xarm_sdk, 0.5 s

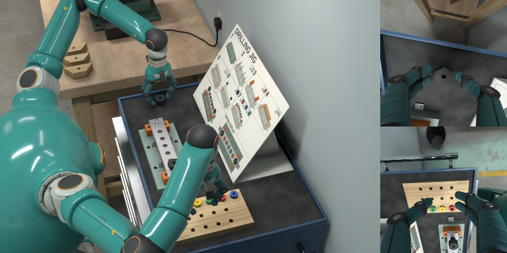R 372 -333 131, 0 0 -100, -100 9 0, 43, tips 0 -31 146, 12 30 147, -12 30 147. L 444 223 27, 0 0 -100, 100 4 0, 42, tips 0 30 146, 12 -29 146, -12 -29 146. Base. Camera 9 -1226 1313, 25 68 -69, 93 -36 -2
right.set_servo_cartesian([372.4, -333.3, 130.6, -179.8, 0.3, -95.0])
right.set_gripper_position(292)
right.move_thumb(0.0, -30.5, 145.7)
right.move_index(11.5, 29.7, 147.0)
right.move_middle(-11.5, 30.0, 147.1)
left.set_servo_cartesian([443.9, 223.2, 27.0, -179.9, -0.1, 92.1])
left.set_gripper_position(286)
left.move_thumb(0.0, 30.3, 145.7)
left.move_index(11.5, -29.0, 146.4)
left.move_middle(-11.5, -29.3, 146.4)
base.move(0.0, 0.0, 0.0)

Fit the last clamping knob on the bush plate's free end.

right.set_servo_cartesian([372.4, -333.5, 131.5, -179.7, 0.3, -95.0])
right.move_thumb(0.0, -30.5, 146.0)
right.move_index(11.5, 29.7, 147.1)
right.move_middle(-11.5, 30.0, 147.2)
left.set_servo_cartesian([443.7, 222.7, 26.8, -180.0, 0.0, 92.0])
left.set_gripper_position(217)
left.move_thumb(0.0, 25.3, 145.7)
left.move_index(11.5, -24.0, 146.4)
left.move_middle(-11.5, -24.3, 146.4)
base.move(-0.1, 0.2, 0.0)
